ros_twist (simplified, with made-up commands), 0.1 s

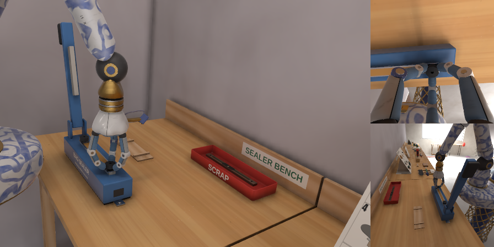R 371 -85 88, -1 0 -100, -57 -82 0, 22, tips 0 -19 146, 17 10 146, -16 9 146. Base. Camera 57 -813 490, 57 75 -33, 81 -57 9

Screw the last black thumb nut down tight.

twist: {linear: {x: 0.005, y: -0.005, z: 0.000}, angular: {x: 0.00, y: -0.01, z: -2.09}}
gripper: {position: 0.007}
thumb: {thumb_x: 0.000, thumb_y: 0.000, thumb_z: 0.000}
index: {index_x: 0.000, index_y: 0.000, index_z: 0.000}
middle: {middle_x: 0.000, middle_y: 0.000, middle_z: 0.000}
cmd_vel: {linear: {x: 0.000, y: 0.000}, angular: {z: 0.00}}
